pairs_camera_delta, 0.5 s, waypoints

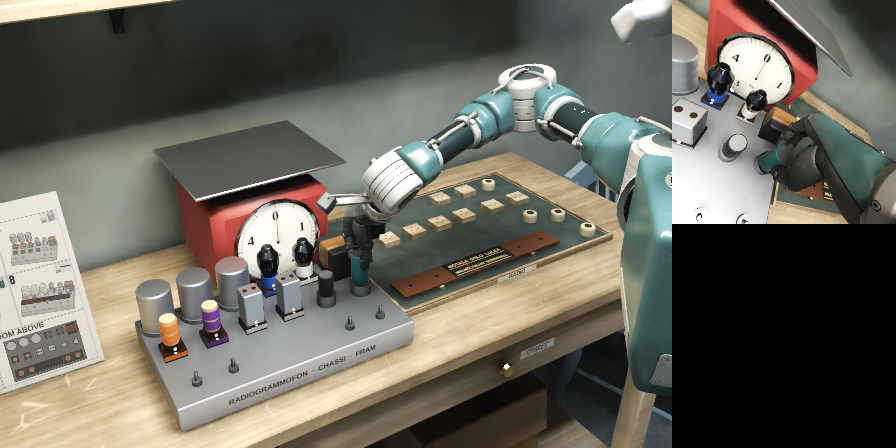R 43 60 1231, 2 87 49, -32 -46 83, 25, tips 15 26 124, 24 67 125, 6 66 125, -10 43 56, -22 42 51. Base. Camera 779, -3 -87 -49

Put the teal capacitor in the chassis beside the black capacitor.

position x=+1 y=+11 z=+6 grip=-14 thumb thumb_x=+0 thumb_y=+1 thumb_z=+0 index index_x=+0 index_y=+0 index_z=+0 ring ring_x=+0 ring_y=+0 ring_z=+0 little little_x=+0 little_y=+0 little_z=+0 | base forward=+0 left=+0 turn_left=+0.0
